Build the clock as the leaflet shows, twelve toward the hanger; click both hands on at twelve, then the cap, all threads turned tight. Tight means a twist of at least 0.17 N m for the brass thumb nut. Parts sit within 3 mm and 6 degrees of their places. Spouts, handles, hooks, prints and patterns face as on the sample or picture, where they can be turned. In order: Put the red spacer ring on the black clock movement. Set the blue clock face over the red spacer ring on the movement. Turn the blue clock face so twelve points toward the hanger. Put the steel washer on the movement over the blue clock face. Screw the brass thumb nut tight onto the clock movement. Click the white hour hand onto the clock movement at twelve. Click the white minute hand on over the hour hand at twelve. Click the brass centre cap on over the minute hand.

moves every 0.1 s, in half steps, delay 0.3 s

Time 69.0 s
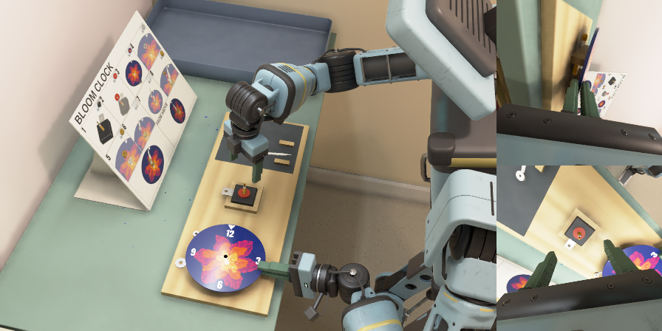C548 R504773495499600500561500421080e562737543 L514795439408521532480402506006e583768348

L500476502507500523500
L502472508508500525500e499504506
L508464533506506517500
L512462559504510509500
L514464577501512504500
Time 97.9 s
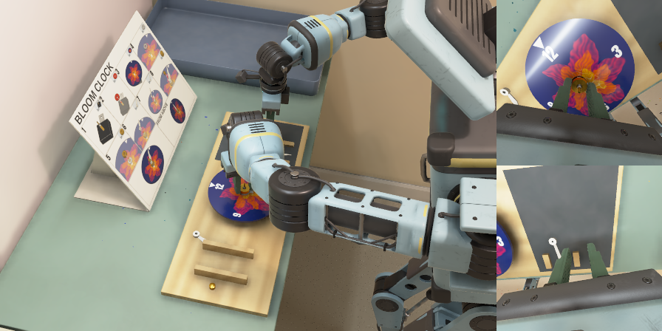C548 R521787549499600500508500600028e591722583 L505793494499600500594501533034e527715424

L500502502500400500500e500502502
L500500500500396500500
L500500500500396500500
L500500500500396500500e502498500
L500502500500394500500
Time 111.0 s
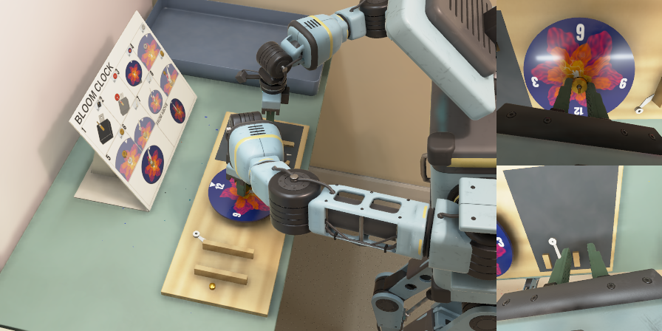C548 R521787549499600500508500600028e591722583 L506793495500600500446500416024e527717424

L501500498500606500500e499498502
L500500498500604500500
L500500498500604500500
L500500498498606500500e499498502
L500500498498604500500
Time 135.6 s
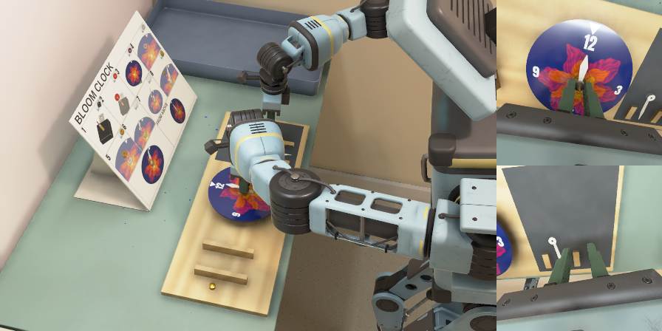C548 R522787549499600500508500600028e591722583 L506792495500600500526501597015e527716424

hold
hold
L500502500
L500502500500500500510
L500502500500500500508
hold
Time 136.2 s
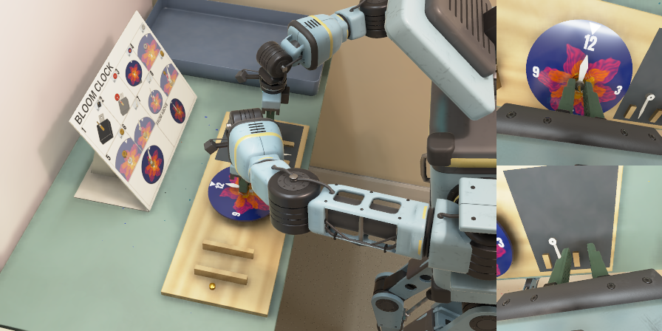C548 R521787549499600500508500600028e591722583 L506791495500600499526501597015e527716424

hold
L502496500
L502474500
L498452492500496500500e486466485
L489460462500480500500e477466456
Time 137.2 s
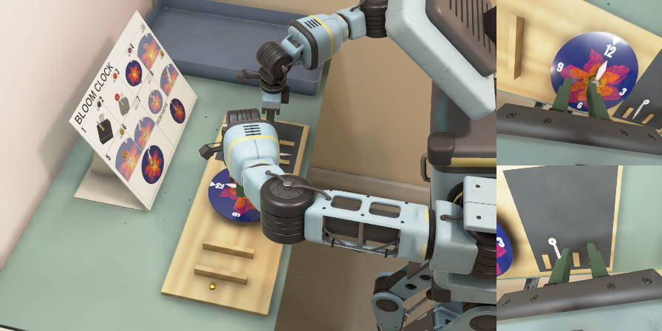C548 R521787549499600500508500600028e591722583 L503784484500600500505500600026e522710414

R491506455 L471512394500444498500e497500410
R483510420 L471510396500444500500e504498411
R484524430 L471510396500444500500e509498416
R493538461 L471510396500444498500e512500421
R499530486 L474514406500448498500
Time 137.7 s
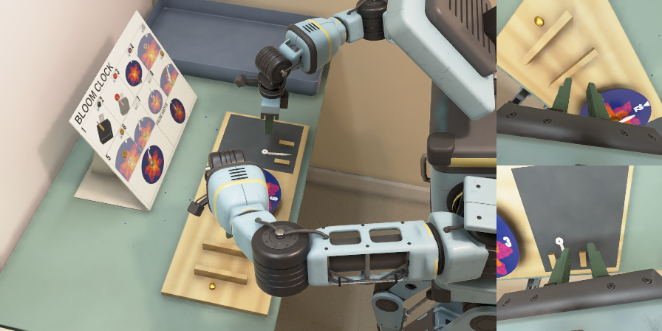C548 R520787542499600500508500600028e589723582 L495786455500600500454500589026e519709387

L478520423500456500500
L487528454498476500500
R500500500 L496532482498492500500
L500522498
hold
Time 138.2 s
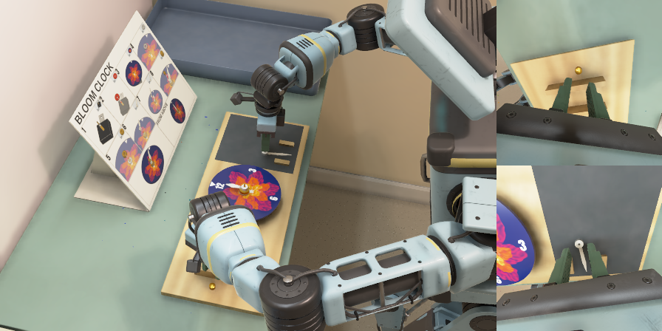C548 R518793535499600500508500600028e583727576 L488790432500600501420500560026e522710367

hold
hold
R500510500
R500520500
R500528500
R500528500
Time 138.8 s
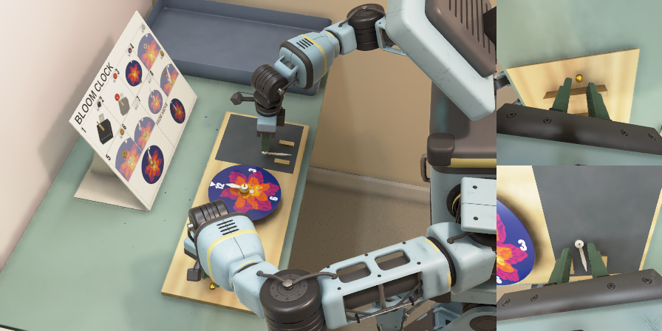C548 R518793535499600500508500600028e583727576 L487794429500600500418500557026e523712366

R500524500
R500518500
R500510500
hold
hold
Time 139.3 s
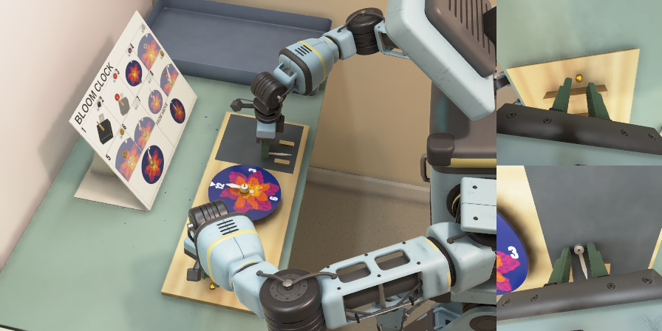C548 R518799535499600500508500600028e583729575 L487794429500600500418500557026e523712366

R502500500500500500471
hold
hold
hold
R500498500
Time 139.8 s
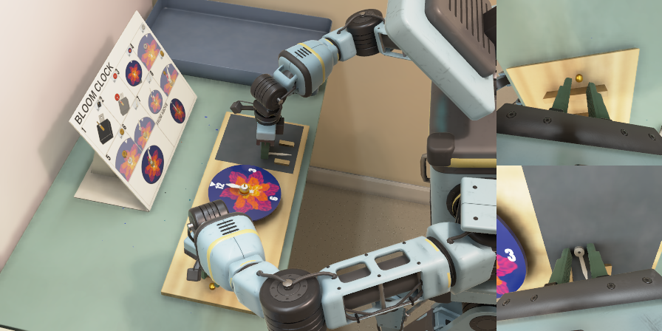C548 R518801535499600500508500600020e583730575 L487794429500600500418500557026e523712366

R500478500
R498456499500504500500
R496446493500518500500
R494448485500538500500
R490462474500564500500
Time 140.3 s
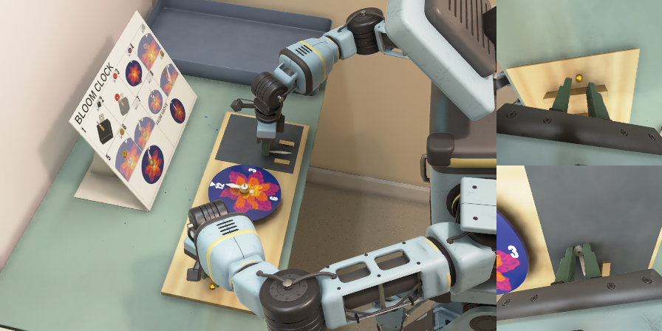C548 R518797535499600500508500600015e583729575 L487794429500600500418500557026e523712366

R485478464500584500500
R486484460500592500500
R487484462500594500500
R487484462500596500500
R487486462500596500500
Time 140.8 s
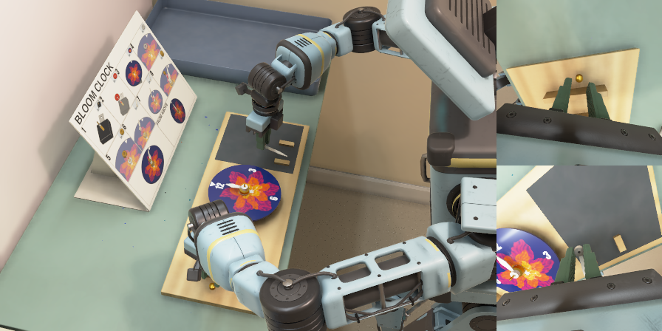C548 R516787528499600500559501581015e580727574 L487794429500600500418500557026e523712366

R487488462500594500500
R485490460500594500500
R486492460500594500500
R486492460500594500500
R486494460500596502500
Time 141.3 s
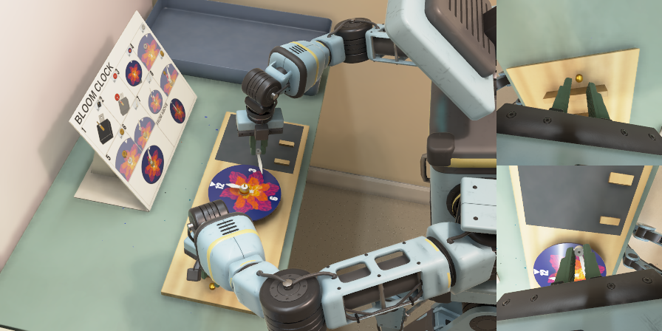C548 R512783517499600500600501504015e574730567 L487794429500600500418500557026e523712366

R485496460500596500500
R484498459500594500500
R486498458500594500500
R486500458500594502500
R486502460500592500500
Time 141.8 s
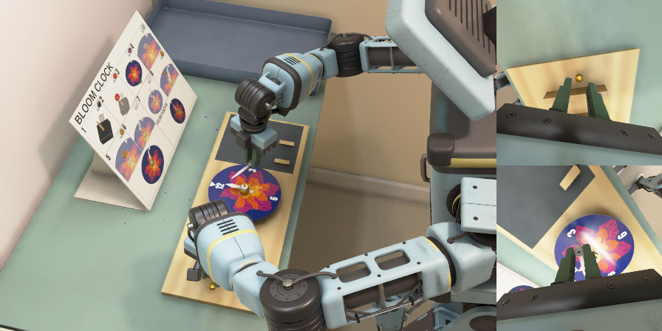C548 R509781507499600500571501430015e569734557 L487794429500600500418500557026e523712366

R487504464500582500500
R490508474500566500500
R494514485500536500500
R499516496500512500500
R500510500
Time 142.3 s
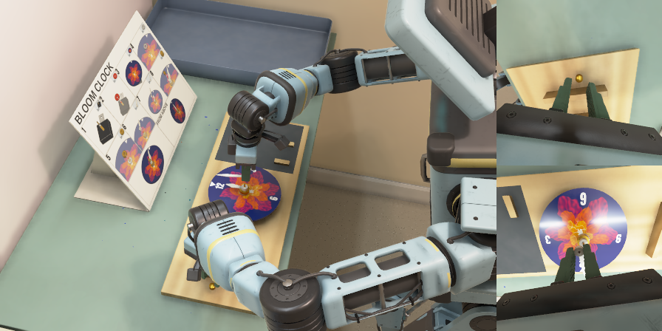C548 R505782496499600500488500401015e565739546 L487794429500600500418500557026e523712366

hold
hold
R500502500500502500500
R500504500500506500500
R500504500
hold
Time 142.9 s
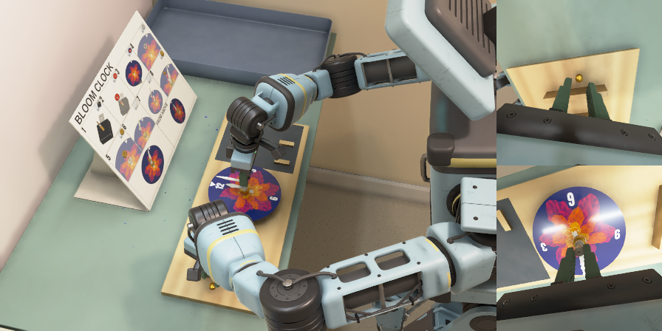C548 R504784494499600500477499403015e564740543 L487794429500600500418500557026e523712366

hold
R500502500
R501504498
R501504498
R500506500
R500508500
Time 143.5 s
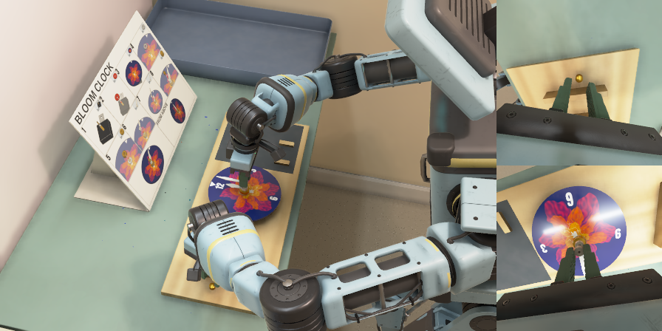C548 R504785495499600500475499403015e565741543 L487794429500600500418500557026e523712366

R500508500
R500504500
hold
hold
R500506500
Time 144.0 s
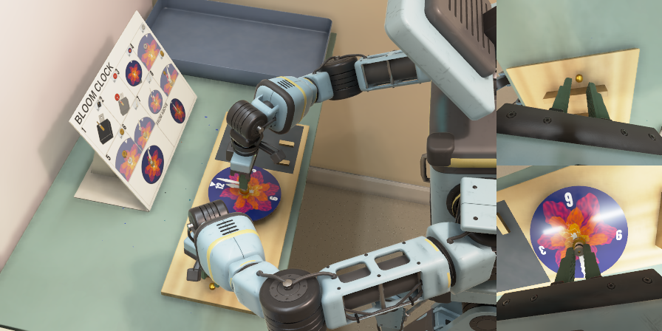C548 R504787494499600500475499403015e565741543 L487794429500600500418500557026e523712366

R500514500
R500516500
R500514500
R502522500
R502526500
R502526500
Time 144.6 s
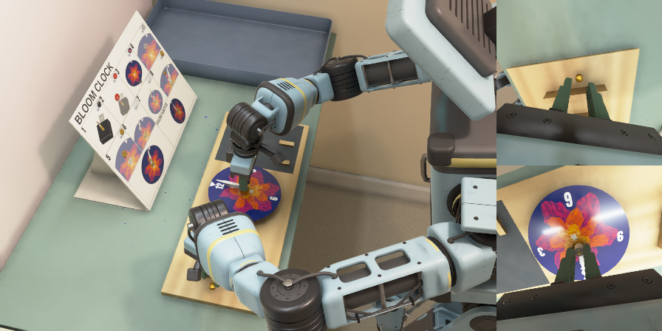C548 R504788494499600500475499403015e565742543 L488794429500600500418500557026e523712366

hold
hold
hold
R502512500e505510495
R502500500e501506498
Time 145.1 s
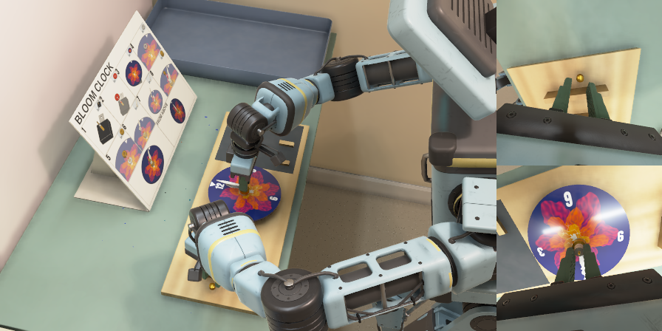C548 R504789494498600500475499403015e565742543 L488794429500600500418500557026e523712367

R502496500
hold
hold
hold
hold
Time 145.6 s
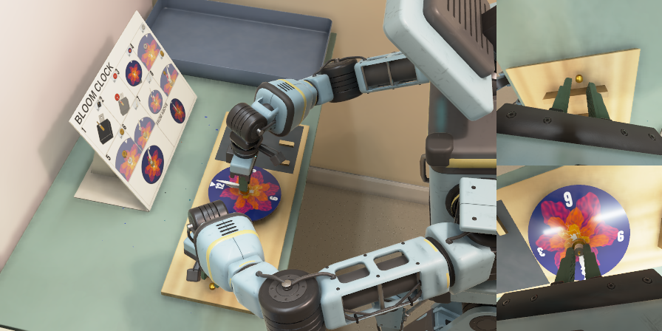C548 R504788494499600500475500403015e565743543 L487794429500600500418500557026e523713366

R500500500
R500502500500500498510
R502502500500500500508
hold
hold
R500498500 L500502500
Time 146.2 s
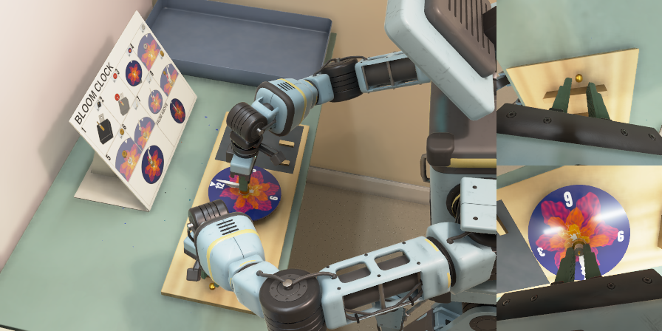C548 R504788494499600500475499403019e565743542 L487794429500600500418500557026e523712366

R500478502 L502512500500502500500
R504458509 L502522500
R519462539497500513500 L502528500500502500500
R535478570493500524540 L500530502
R545490588492500529540 L503524503
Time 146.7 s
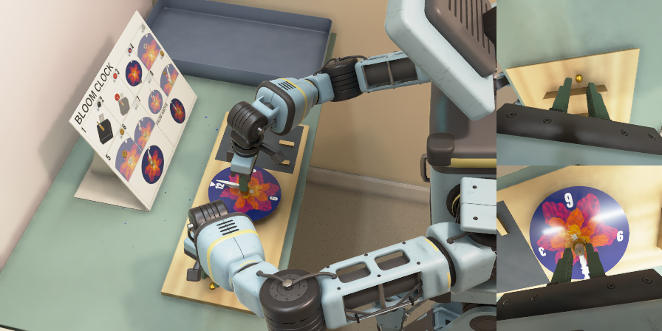C548 R505786494499600500475499403023e565742543 L488795429500600500418500558026e523713366

R546492590491500531540 L500516502
R546492590491500531528 L500510498
R543492588491500531500
R545494588491500531500
R546494590493500530500
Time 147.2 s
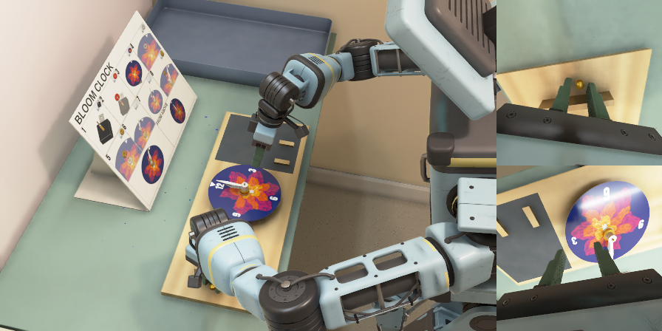C548 R514780513477597494476489404056e583743566 L488802430500600500419500558026e523716368

R544492592493500532500
R543492586493500530500
R537492571494500526500
R527492555494500520500
R516496531496500511500
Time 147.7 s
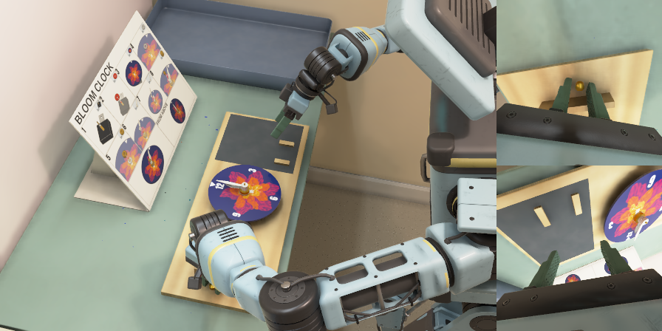C548 R525778535452587488481476405069e618735588 L488802429500600500419500558026e523717368

hold
hold
hold
hold
hold
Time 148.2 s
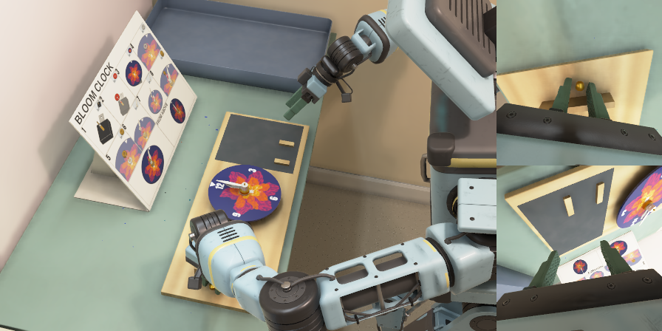C548 R532776550437576484486469406069e635721594 L488802429500600500419500558026e523717368

hold
R500502502
hold
R500502500
hold
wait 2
